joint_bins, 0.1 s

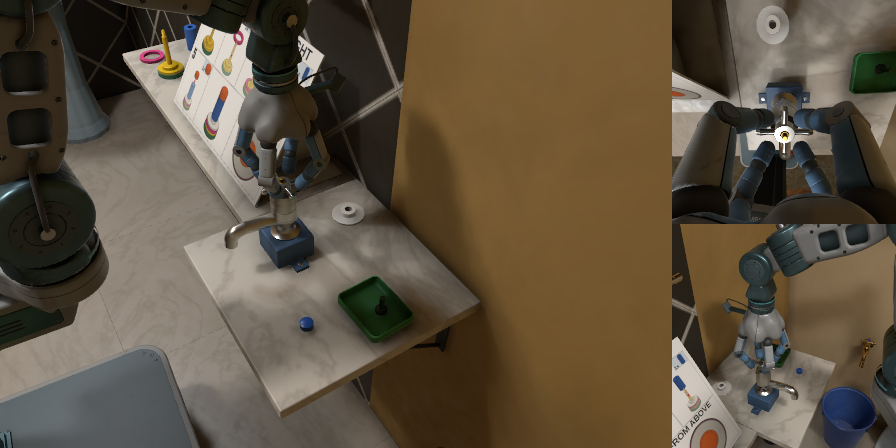R joints 50 -60 7 115 0 58 141, 493 -71 158, 0 0 -100, -67 -75 0, 39, tips 0 -29 157, 29 0 157, 0 29 157, -29 0 157. Torso joints 503. Camera 245 -700 705, 34 63 -69, 88 -47 1

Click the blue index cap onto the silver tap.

132 131 124 126 128 133 121 61 128 128 128 128 128 128 128 128 128 128 128 128 128
